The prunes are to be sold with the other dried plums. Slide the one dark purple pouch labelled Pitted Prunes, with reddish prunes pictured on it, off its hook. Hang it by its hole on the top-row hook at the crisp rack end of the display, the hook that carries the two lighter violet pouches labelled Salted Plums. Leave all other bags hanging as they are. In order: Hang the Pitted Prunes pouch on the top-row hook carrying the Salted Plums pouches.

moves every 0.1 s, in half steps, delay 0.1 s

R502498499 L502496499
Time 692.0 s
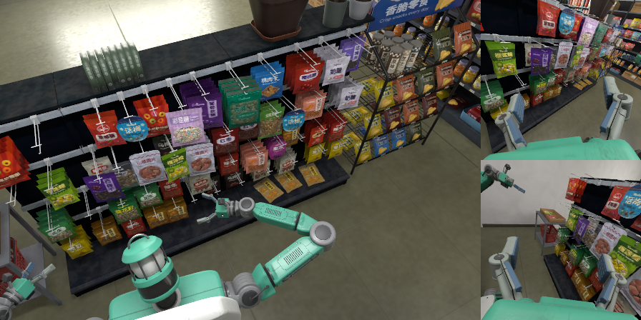C550 R450825451401512509508498600116e579811407 L301821383533517593588458477116e296865270

B504503496
B513509487
B526518475
R494498502 B538526464
B546532456
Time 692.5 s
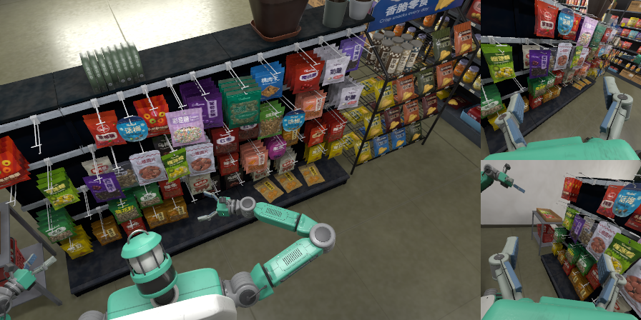C550 R450825457402512515515498599116e574811405 L297820399538518591586459472116e283865286

B551535452
L495500496 B550534452
B546530456
B537524464
B526516475
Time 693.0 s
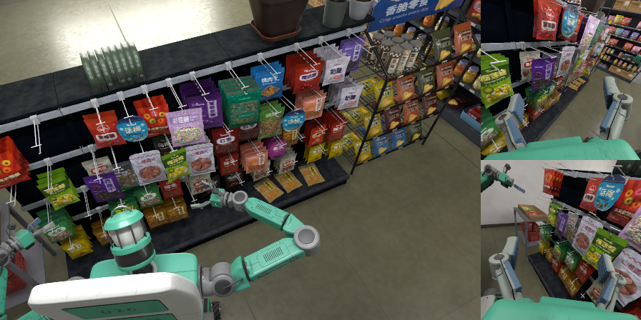C550 R444825472405513530530498595116e562811401 L284821439552517583580458458116e256865329

B512507488
hold
hold
hold
hold
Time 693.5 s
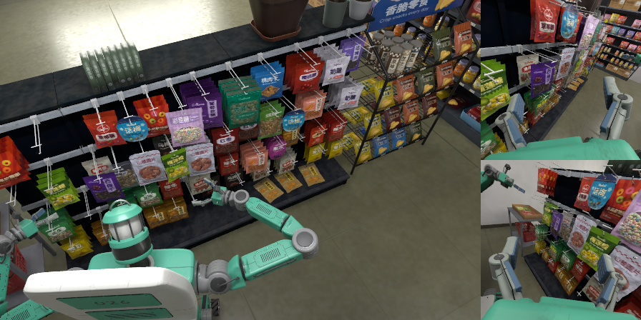C550 R447825474406512532532498595116e561812400 L286820444554518582580459456116e253865335

hold
hold
hold
hold
hold
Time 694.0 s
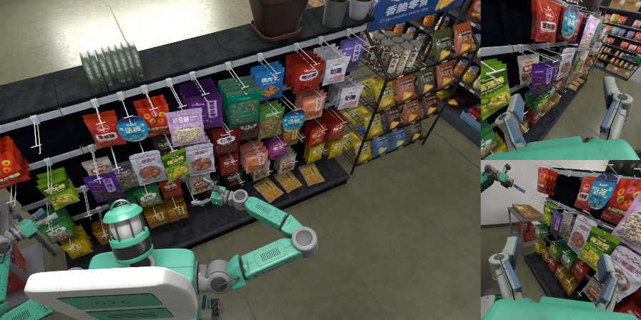C550 R446825474406513532532498595116e560811401 L285821444554517582580458457116e253865335

R500498497 L506498501500502503460
R498498497500498500500 L508500504499506506460
R490498497499498498500 L512504511498512511460
R486498498500496497500 L517508517499516516500
R480498492499494496500 L523514523497520520460
R475500493499494496500 L526516526496524522461
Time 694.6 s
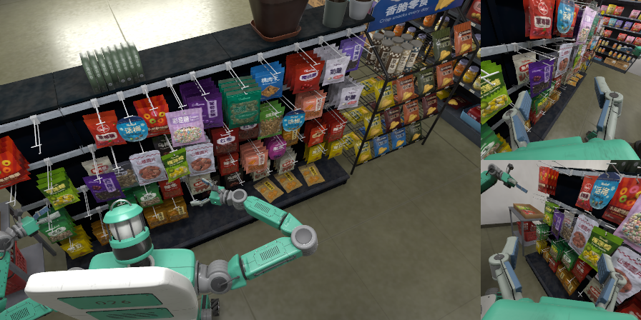C550 R444825474406514530530498595116e559809402 L287822446559522578579463451087e250862338

R470500492499492496500 L528516529496526525500
R465500493500490493500 L528514529496526525500
R460500492500490493500 L528516529496524525500
R455500488500488493500 L527516528496524525500
R450500489499488491500 L527516528496526525500
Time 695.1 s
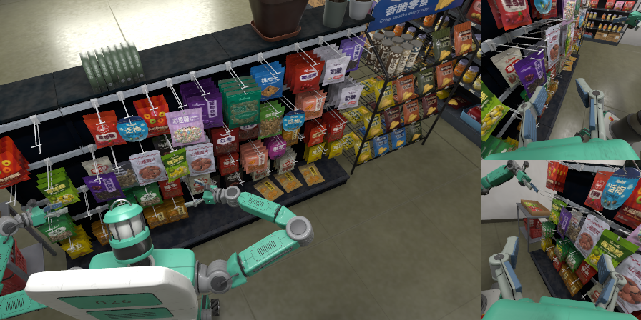C550 R434826472404519522522497597116e553802412 L294827455568540561572478434048e243848352

R451500493499488491500 L528514529496526525500
R448500495499488491500 L525514529496526525500
R446502496499486491500 L527516528496526525500
R446500499499486491500 L528516529496524525500
R448500502499488491500 L528516529497524527500
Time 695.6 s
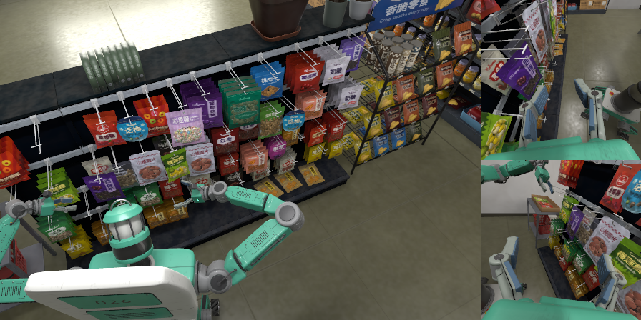C550 R420827471405528511510497599116e542792423 L301832463570558543558490419048e240832367

R449500507500488493500 L526514530497526527500
R448500510498488494500 L524514534497526524500
R446500511498490494500 L522514541496526525500
R448500512500490493500 L519516548496524525500
R450500513500490493500e443486540 L513514560496524525500
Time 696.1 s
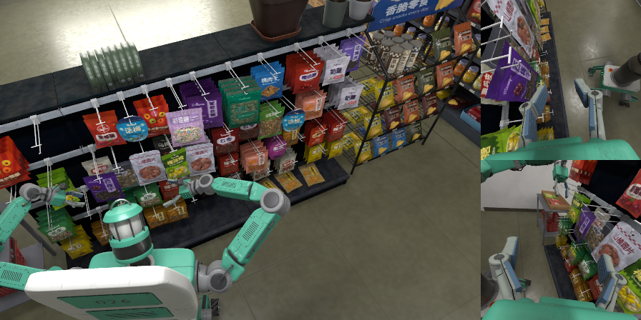C550 R407827473406534501501498600116e530787432 L306836472564572527541497409048e242818381

R452500512500490493500e443490538 L505514573497524524500
R456500511498492494500 L492508582498518518500
R463500509499492496500 L481504587499512513500
R469498507499494496500 L469500585
R473498504499494496500 L464498581
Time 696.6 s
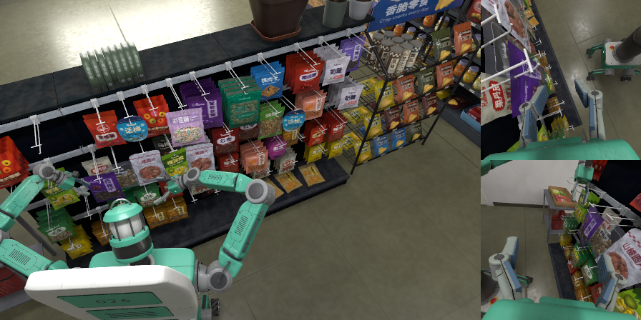C550 R394828477409540492491499600116e514783441 L304840493553584513524500403048e253804407

R478498503500496497500 L464496577
R482498503502496499500 L467494572
R491498501 L476496556
R496496501500498500500 L485496535
L493496515
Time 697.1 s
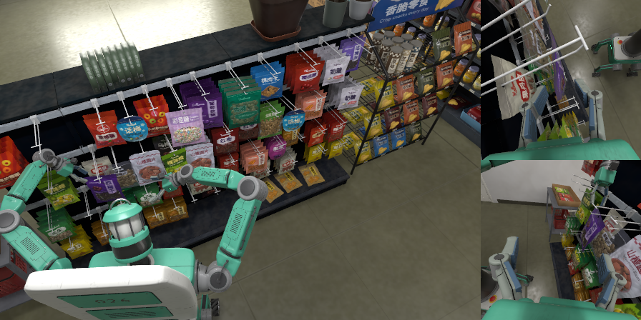C550 R389828478410542489488500599116e509782443 L296840510553584513524499403048e261803419

hold
hold
hold
hold
L502494496
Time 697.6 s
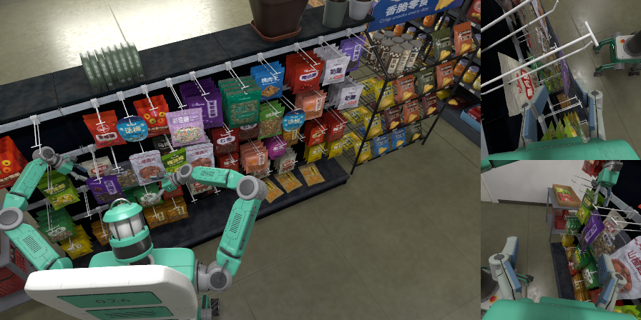C550 R389828478410542489488500599116e509782444 L295840513553584513524500403048e262803420

R505496497 L504492495
L504492495
L502494496
R502496496
hold
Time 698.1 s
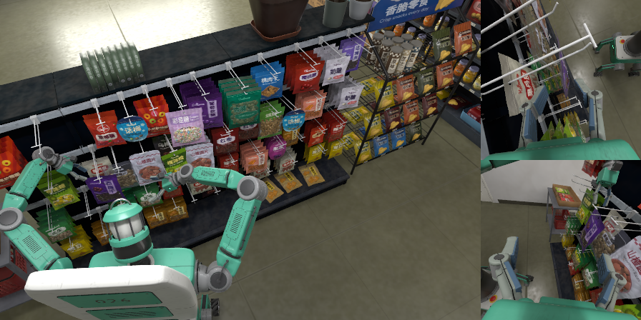C550 R389828478410542489488500599116e509782443 L295840512553584513524500403048e262803420

hold
hold
hold
hold
hold
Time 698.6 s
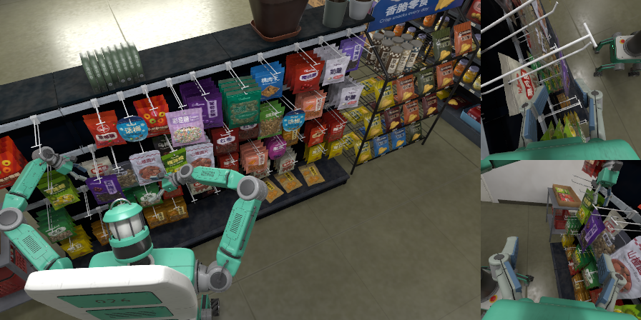C550 R389828478410542489488500599116e509781443 L295840512553584513524500403048e262803420

hold
hold
hold
hold
hold
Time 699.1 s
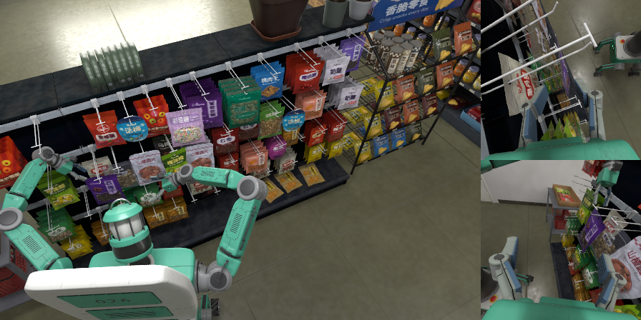C550 R389828478410542489488500599116e509781443 L295840512553584513524500403048e262803420

hold
hold
L507506495500500500466
L514520495
L520536498
L527544500
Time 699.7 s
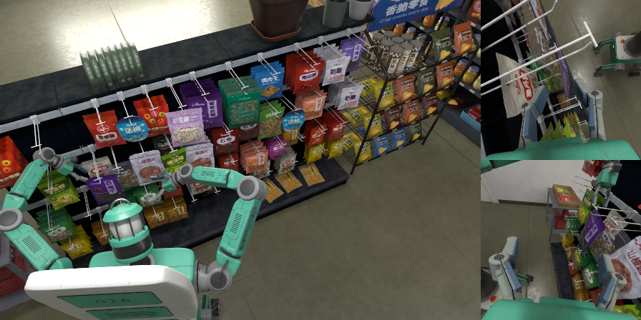C550 R389828478410542489488500599116e509781443 L297843512553584513524500403034e261804420

L533550501
L535550505
L535546505
L531540505
L526532502
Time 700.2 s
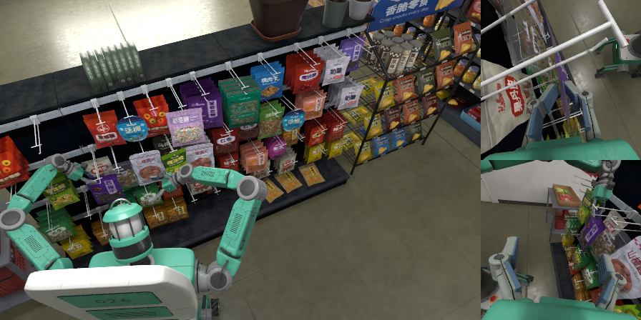C550 R389828478410542489488500599116e509781443 L304856513553584513524500403014e262808422

L521526502
L518520502
L516516501
L509508499
hold
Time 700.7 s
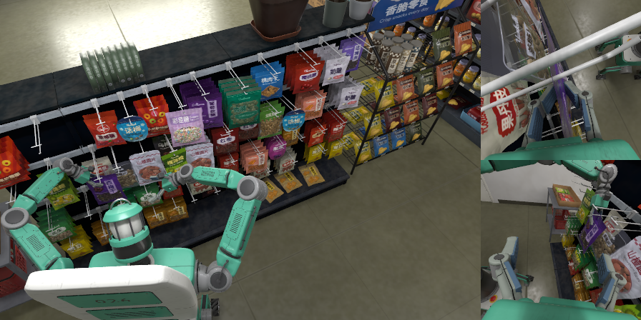C550 R389828478410542489488500599116e509781443 L308862515553584513524500403014e262810424

hold
hold
hold
hold
L503496498500500500486
